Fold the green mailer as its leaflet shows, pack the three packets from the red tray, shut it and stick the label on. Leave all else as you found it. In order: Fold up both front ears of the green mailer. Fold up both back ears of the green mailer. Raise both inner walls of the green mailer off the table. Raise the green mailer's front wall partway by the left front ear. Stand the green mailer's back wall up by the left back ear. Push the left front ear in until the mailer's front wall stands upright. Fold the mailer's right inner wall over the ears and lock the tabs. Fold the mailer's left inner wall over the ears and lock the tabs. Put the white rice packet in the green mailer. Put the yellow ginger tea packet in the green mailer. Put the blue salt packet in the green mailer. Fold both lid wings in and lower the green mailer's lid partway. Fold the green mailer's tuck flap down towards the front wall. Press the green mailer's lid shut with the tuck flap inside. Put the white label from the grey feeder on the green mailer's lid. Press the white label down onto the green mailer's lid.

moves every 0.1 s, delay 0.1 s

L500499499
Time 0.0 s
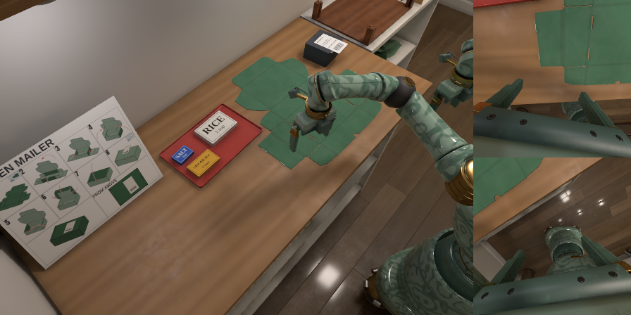C554 R656711440501600500587500550110e724657461 L553719418501600499587500549110e616689441

R501498499 L500498499
R501494498e501494497 L501494499e501496498
R501489498e502488495 L501489499e501491496
R501484498e502483493 L501484498e502486494
R501480499501500500500e502480492 L501480498501500500500e502483493
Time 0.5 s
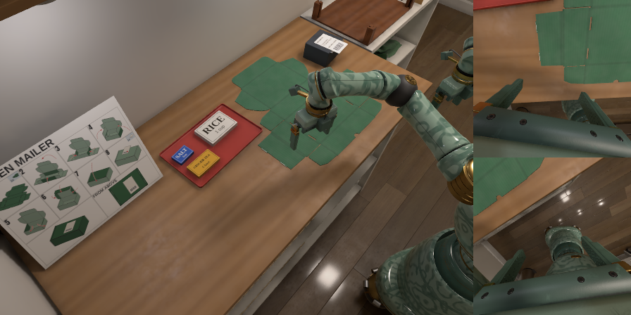C554 R656707440501600500587500550110e725655460 L553715418501600499587500549110e616687440

R500477499e503478491 L501476499e502480492
R500474499e503476490 L500473499e502477491
R501473499e503475490 L500473499e502476491
R501474499e503476491 L501475499e502477492
R500478499e502478492 L501478500e502480493
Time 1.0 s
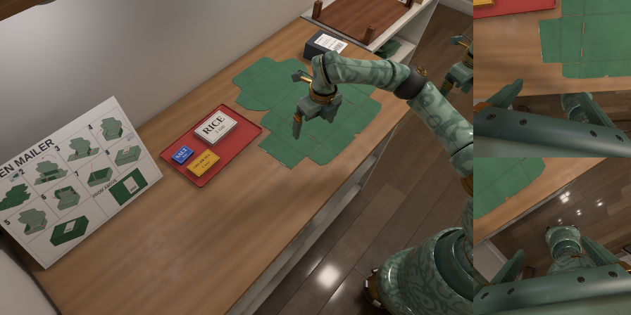C554 R656694439501600500587499550110e726642455 L553702417501600500587499549110e617675435

R500479500e502479492 L500479500e502480493
R500480500e502480493 L500480499e501481493
R500479500e502480493 L500479499e501481493
R500480499e502480494 L500479500e501482493
R501479499e502479494 L500479500e502481493
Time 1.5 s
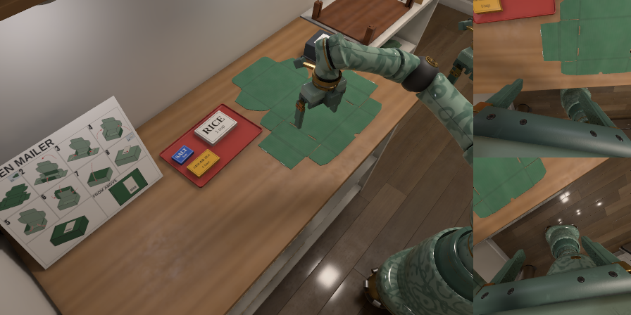C554 R656682439501600500587499550110e727631450 L553690417501600500587499549110e618663431

R500478500e502478493 L501478500e502480493
R500477500e502478493 L501477500e502479493
R501478500e502479494 L500478500e501479494
R501479500e502480494 L500479500e501480494
R500481500e501481495 L500480500e501482495
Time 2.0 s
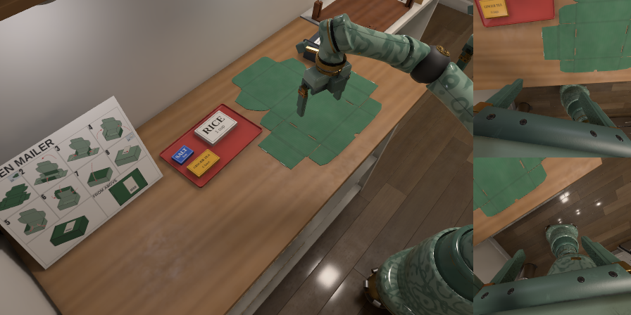C554 R656671439501600500587499550110e727619447 L553678418501600500587499549110e618652427

R500479500e501480495 L500479500e501481494
R500477500e501479494 L500477499e501479494
R500479500e501480495 L501479499e501481495
R500480500e501480495 L501480500e501481495
R500479500e501480495 L500480501e500481495
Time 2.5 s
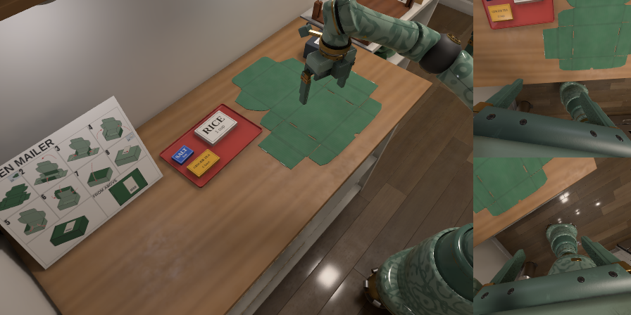C554 R656659440501600500587499550110e728608444 L553667418501600500587499549110e619641424

R500480500e501481496 L500480500e500481495
R500481500e501481497 L500481499e500482496
R501484500e501481498 L500484500e500485496
R501489500499500500500e501486499 L500488500499500500500e500489497
R500493500e500492499 L500493500
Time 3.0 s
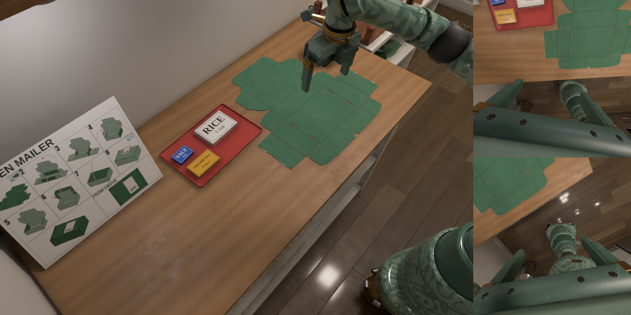C554 R656649440501600500587499550110e728596442 L553657418501600499587500549110e619630421

hold
hold
hold
hold
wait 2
B502501503
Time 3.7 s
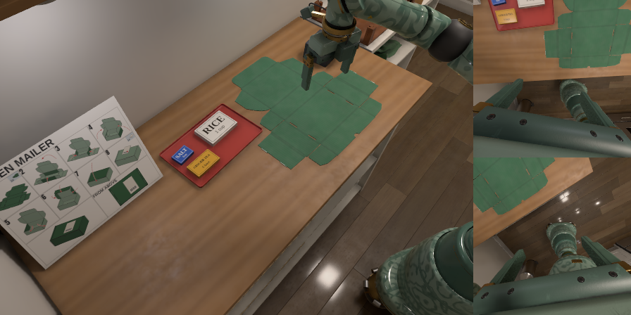C554 R656649440501600499587500550110e728595441 L553657418501600499587500549110e619630421

B505503508
B509506513
B512508518
B515509522
B517511526
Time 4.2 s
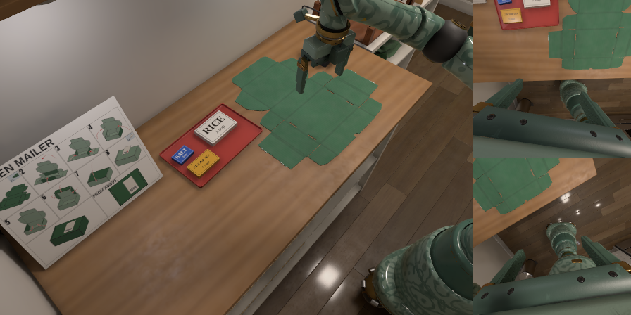C554 R650649440501600500585500553110e721595444 L548657415501600499585500553110e613630420

L501499500 B520513529
B522514532
B523515535
B524516537
B526516539
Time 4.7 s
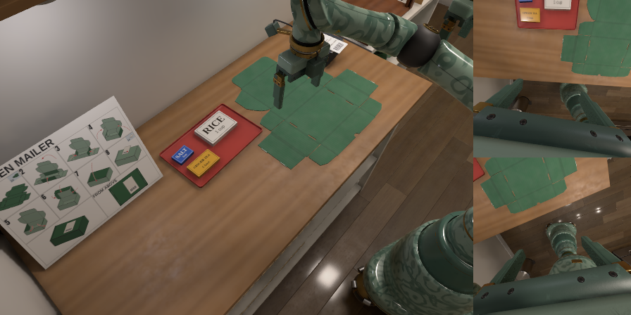C554 R630649440501600500578500562110e702595452 L532657403501600499579500562110e597630415

B526517539
B525517538
B525516538
B525516537
B523515534
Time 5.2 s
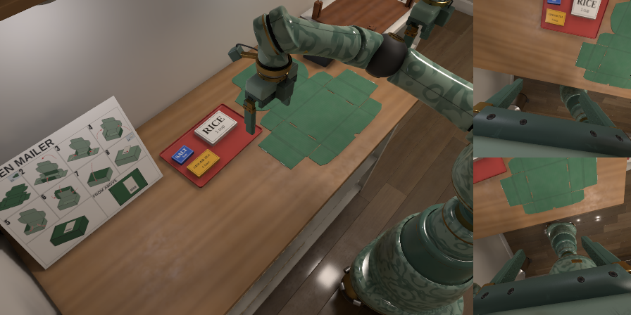C554 R606649436501600500568500573110e675595459 L515657385501600500569500573110e577630407

B521513531
B519512529
B517511525
B514509521
B511507516
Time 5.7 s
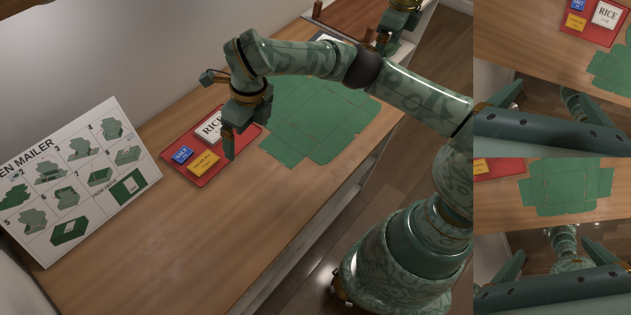C554 R587649430501600500559500581110e651595461 L502657368501600500559500581110e560630397

B508505511
B504503507
hold
hold
hold
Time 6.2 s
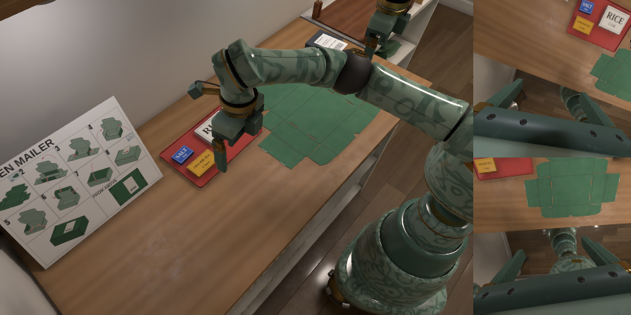C554 R582649429501600500556500583110e646595461 L499657364501600500557500582110e557630395

hold
hold
hold
hold
hold
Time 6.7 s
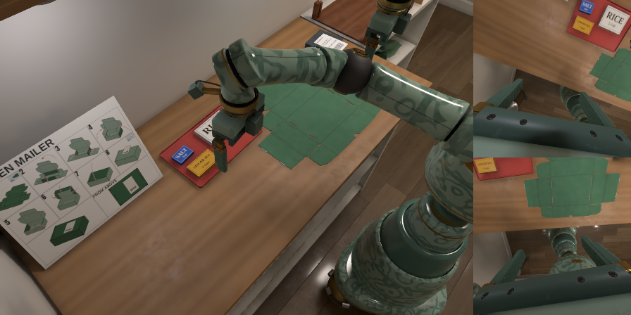C554 R582649429501600500556500583110e646595461 L499657364501600500557500582110e557630395

L501500498499500500500
L501502493496501500500
L502503488493502499500
L503504482491502498500
L504505477488503498500e498510499
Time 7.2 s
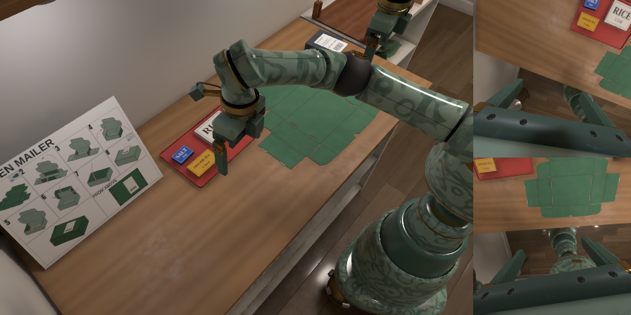C554 R582649429501600500556500583110e646595461 L500657361502600494558504581110e557632395

L505505472484504498500e499512501
L505503468481505497500e499516500
L505500463479506496500e499520498
L505496460476507496500e500524498
L505491458473508495500e501527498
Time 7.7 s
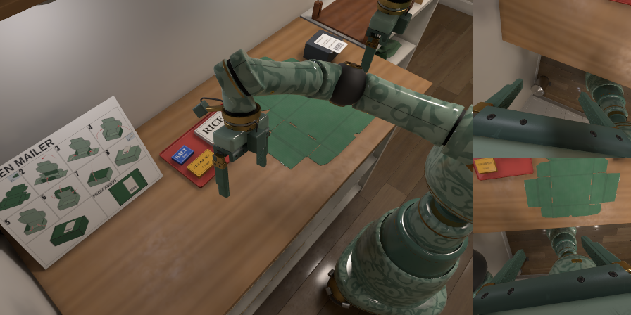C554 R582649429501600500556500583110e647595461 L502659345505593464565524572110e557639395

L505485458470508493500e501529496
L504478459467509492500e502531495
L501471463465511492500e504533494
L499464469463512491500e505535492
L496457477461512489500e506536490
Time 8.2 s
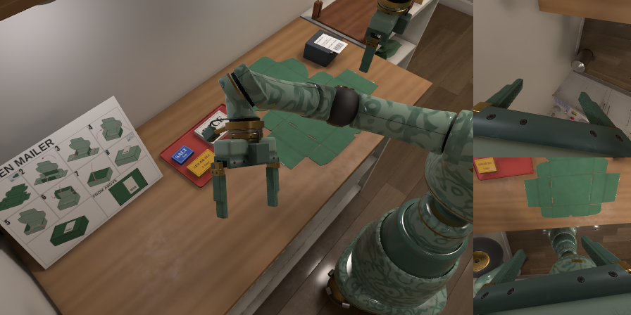C554 R582649429501600500556500583110e647595461 L503650323504559419580547538110e558655392

L492451488459512488500e508537488
L488448502456513487500e510538487
L484448517454514486500e513540484
L481451534454515485500e514540482
L478458551452515484500e516539479
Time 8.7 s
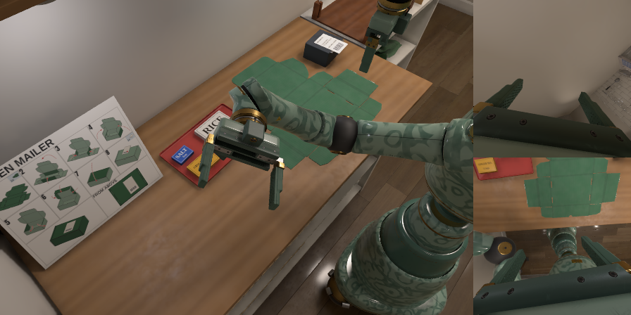C554 R582649429501600500556500583110e647595461 L497622322483479404593529477110e564678384

L477469568450516483500e519539477
L478483583450517483500e521537474
L481500595449517483500e523535472
L487519603449517484500
L495537607449518484500
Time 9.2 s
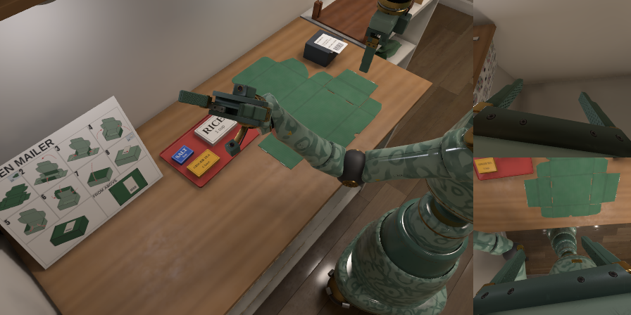C554 R582649429501600500556500583110e646595461 L486611359447427456582470451110e572693375

L505552607450519485500
L516565603451520486500
L527572594452520488500
L537577585454520490500
L544577572456520492500
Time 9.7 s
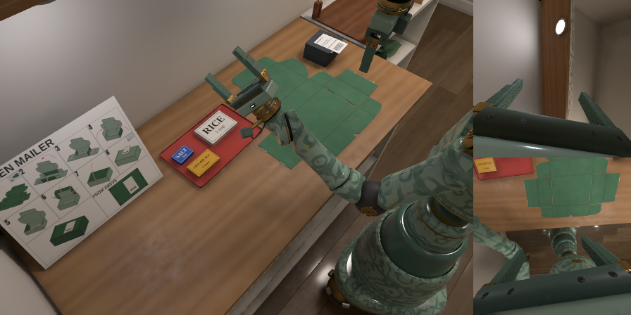C554 R582649429501600500556500583110e646595461 L491641414428445543553417482110e585706361

L548576558458519493500
L550573544460517494500
L551570532461516496500
L550566520463515497500e501501484
L548563509465513497500e503501487
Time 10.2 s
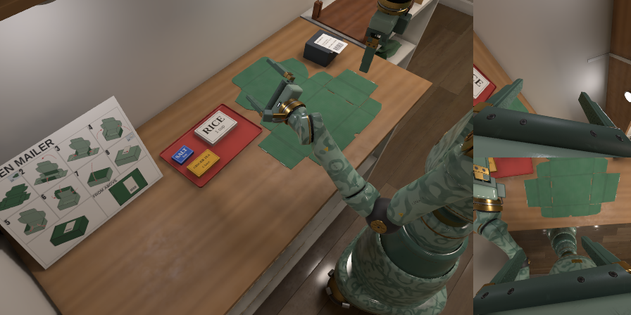C554 R582649429501600500556500583110e646595461 L516681443446505584545417533110e591710351

L545560499466512499500e502501488
L541554491468511500500e502500489
L537549485470509500500e502500490
L532542480472508501500e501500491
L528537477474507502500
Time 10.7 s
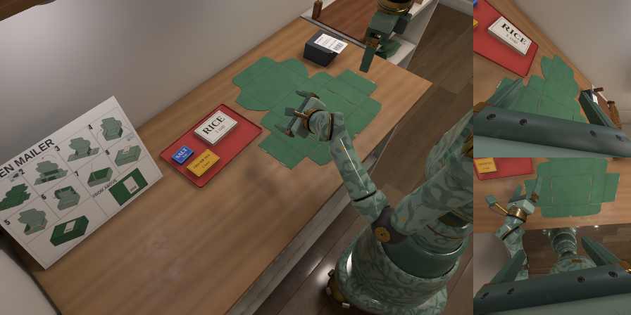C554 R582649429501600500556500583110e646595461 L541714440464559572555451568110e594710343

L525531476476507503500
L521525475478506503500
L517520476480505503500
L514515478483504503500
L511512480485504503500
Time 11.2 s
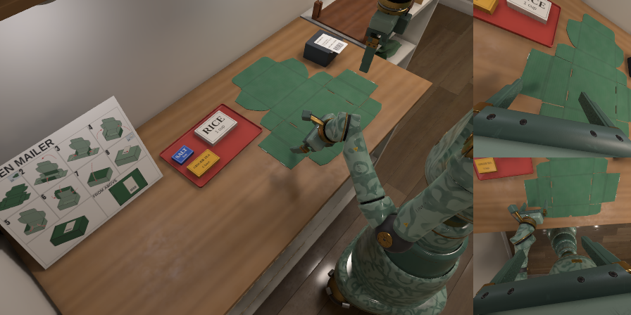C554 R582649428501600500556500583110e646595461 L552728429467581549564481574110e595711340

L509510482487503503500
L507507486490502503500
L506505489492502502500
L504503492495502501500
L502501496497501501500
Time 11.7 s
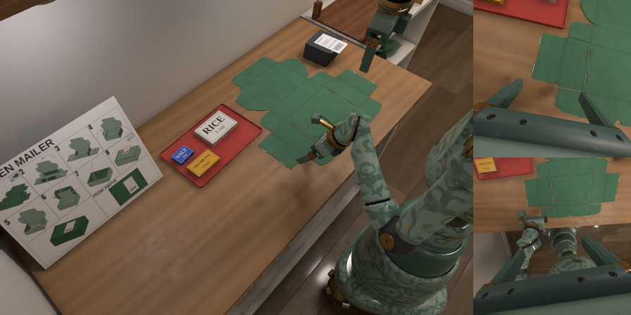C554 R582649429501600500556500583110e646595461 L557733420465588533569501572110e596711338

L501500498
hold
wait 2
R500500499
R500502496498501500500
R499504493496502501500
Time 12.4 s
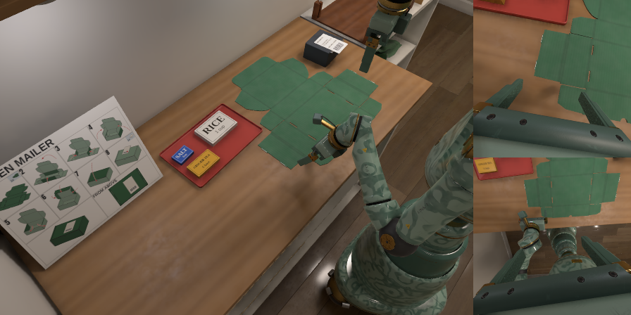C554 R582649428501600500556500583110e646595461 L557733419464588531570504572110e597711338

R499506489494503501500
R498507484492504501500e498506504
R498508479489506502500e497507506
R498509474486508502500e497510509
R499508470483509501500e497514511
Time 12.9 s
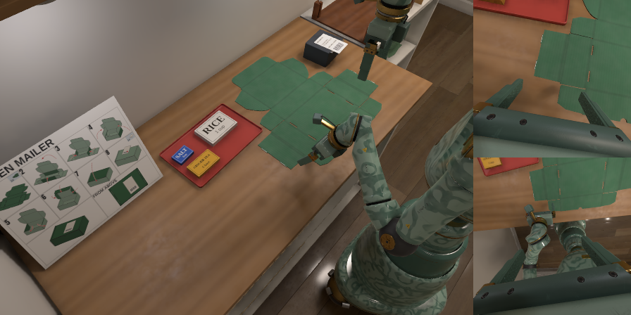C554 R581652421499599487562511578110e645599464 L557733419464588531570503572110e597711338

R500505465480511499500e496516511
R500502461477513498500e495519512
R501497457474515496500e496522514
R503492454471517492500e497525514
R504484454468519489500e497527514
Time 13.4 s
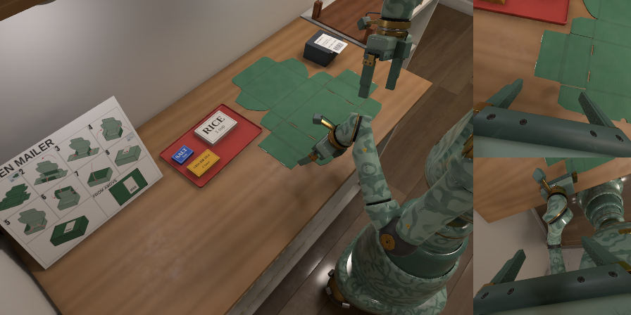C554 R581654401494587451578534552110e643608470 L557733419464588531570503572110e597711338

R504475456465521485500e498532516
R504466460462521481500e499535516
R504458466459521476500e500537515
R502451476457520470500e501539513 Le497499499
R499446488455518466500
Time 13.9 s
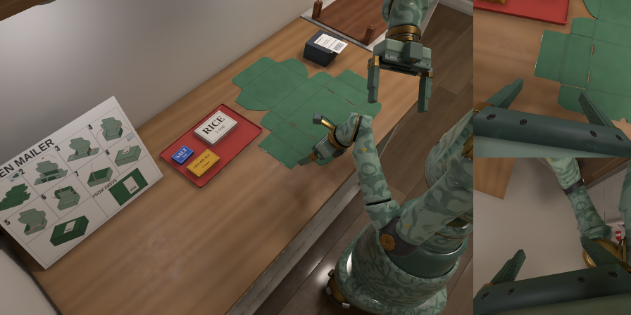C554 R583640378487543410598521496110e642624477 L557733419464588531570503572110e597711338

R496443501453516462500
R493444515451513458500
R489449529450510456500
R486457542448507455500
R484467553447504455500
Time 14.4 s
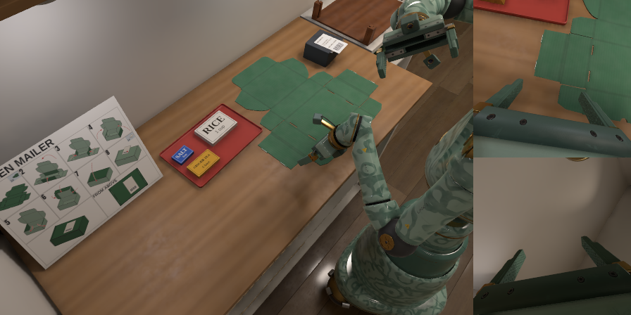C554 R580611381466476409577437487110e645645482 L557733419464588531570504572110e596710337

R482480561446501455500
R483494566445499457500e517550495
R485509568444498459500e519546494
R488521568444498461500e521544492
R492534566445498464500e523543490
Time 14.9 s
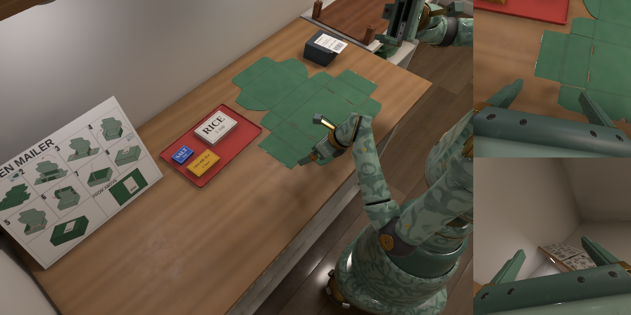C554 R571603414428449453509426567110e654670482 L557733419464588531570503572110e596710337

R496546564445499466500e525541488
R500558564446503467500e528540486
R506570562450507468500e531538485
R513580560457511469500e534535485
R519590559466515469500e537532484
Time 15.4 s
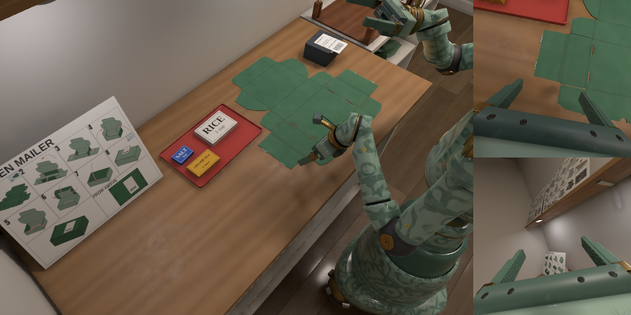C554 R570630448402479495491520598110e668691477 L557733419464588531570503572110e596710337

R527597558476518469500e539529484
R536599556485519468500e540525485
R545601553492517466500e540520485
R554597548498514465500e540516486
R560590541501511465500e538513487
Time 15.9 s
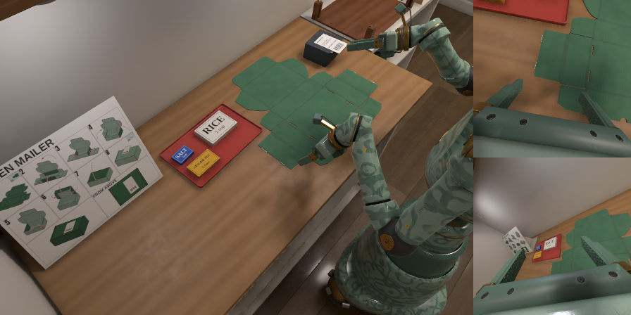C554 R586681478411539523541548578110e690706469 L557733419464588531570503572110e596710337

R562579533502507467500e534510488
R562568527502505470500e531507488
R558556520502503473500e527504490
R552544515501501477500e523502492
R544534511501501481500e518502493
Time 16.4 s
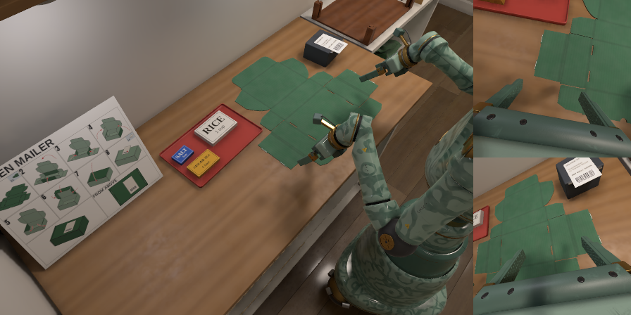C554 R618721495448578534568514572110e709710463 L557733419464588531570503572110e596710337

R535524508501501485500e513501494
R525516505500500490500e508501496
R513508502500500494500e504500498
R505503500e500500499
hold
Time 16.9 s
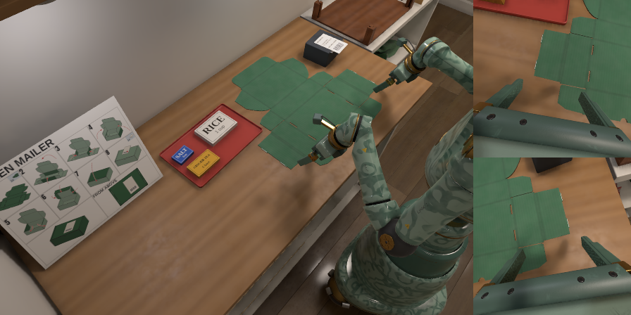C554 R634733498468588535570497572110e716711460 L557733419464588531570504572110e596710337

hold
R500500500
R500501500500500500473 L500501500500500500473
R499505499 L500505501
R499510498500500500460 L501510501500500500460
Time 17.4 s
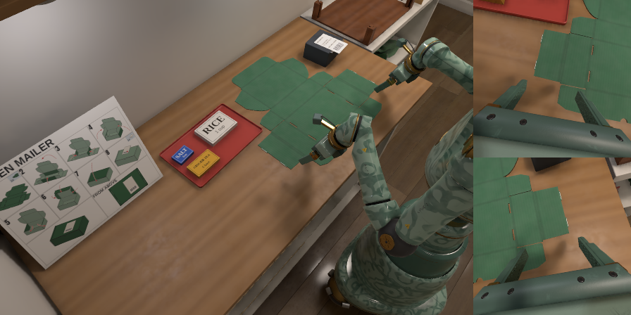C554 R635733498469588535570496572085e716711460 L557734419464588531570503572084e596710337

R498512498500500500472 L502512501
R498512498500499500469 L502513501500500500471
R498512497 L502513501
R498512497500500500472 L502512501500500500472
R499511497 L502511501
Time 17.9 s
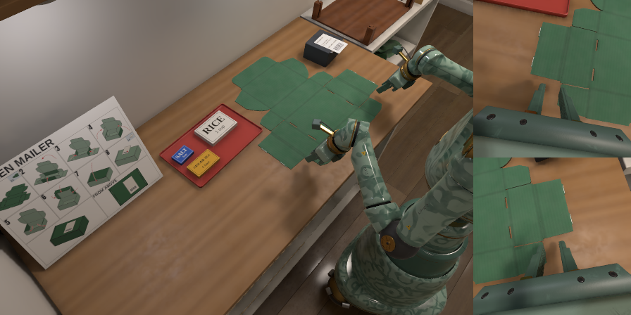C554 R633740497469588535569496572014e717711460 L558741420464588530569503572013e597710336

R499512497 L501513501
R499515498 L501515501
R499516499 L501516501
R499513499 L501512501
R500508499 L501508500
